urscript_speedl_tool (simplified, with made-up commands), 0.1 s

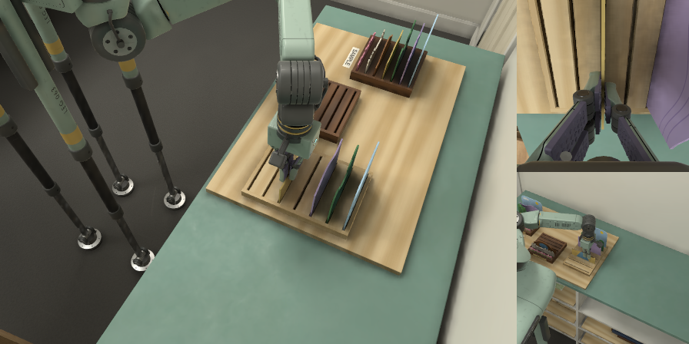R 65 709 492, 0 100 0, 90 0 -44, 2. Base. Camera 794, 0 82 57, 100 0 0

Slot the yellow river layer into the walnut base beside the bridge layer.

speedl(in_tool([0.000, 0.000, -0.039, 0.00, 0.00, 0.00]), a=5)
rq_move(255)
set_base([0.000, 0.000, 0.00])
